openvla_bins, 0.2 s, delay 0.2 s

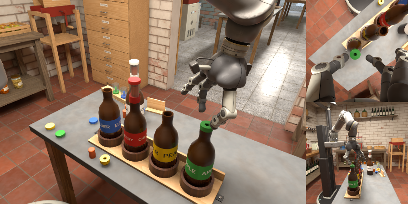R 155 31 589, -17 83 53, -25 -56 79, 50, tips 0 -37 175, 30 113 166, 0 37 178, -30 112 167. Camera 612, 3 -85 -52

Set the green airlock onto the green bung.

114 109 156 128 128 128 89 128 128 128 128 128 127 128 128 128 128 128 128
